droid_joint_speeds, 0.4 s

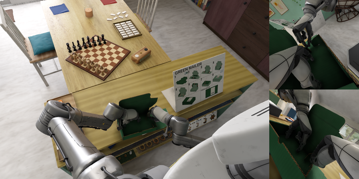R joints -9 24 -45 104 -37 -31 57, 466 -106 800, 39 13 -91, 86 29 41, 0, tips 17 43 134, 19 56 135, 7 48 69, -11 46 61. L joints 68 31 -123 85 -1 6 65, 480 9 768, -3 -1 -100, 2 100 -1, 52, tips 11 -4 134, 16 -96 136, 7 -47 75, -11 -44 67. Torso joints 845. Base. Camera 90 241 1779, 50 -29 -82, -43 -90 6

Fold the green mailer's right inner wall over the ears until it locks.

[0.17, 0.42, -0.19, 0.35, 0.46, -0.14, -0.15, 0.67, -0.015, -0.094, 0.005, -0.005, 0.097, 0.008, 0.000, -0.004, 0.021, 0.000, -0.006, 0.020, 0.00, 0.00, 0.00, 0.00, 0.00, 0.00, 0.00, 0.65, -0.002, 0.007, -0.001, -0.002, -0.006, 0.001, 0.000, 0.000, -0.006, 0.000, -0.003, -0.006, 0.000, 0.000, 0.000, 0.000]
